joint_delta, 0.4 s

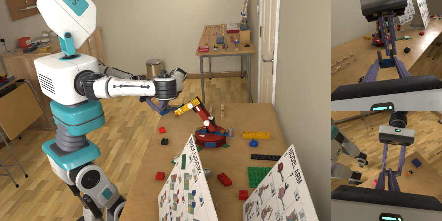R joints 91 62 -101 103 -58 59 -61, 443 -167 930, -2 62 -79, 100 0 -2, 10. L joints 72 21 -97 86 130 -24 116, 462 -154 899, 1 -89 -45, -100 -1 -1, 53. Torso joints 363. Base. Camera -475 -1376 1607, 56 72 -42, 75 -65 -10

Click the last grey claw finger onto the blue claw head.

R504496497501493503511497 L497503501501500499496495 B500500500
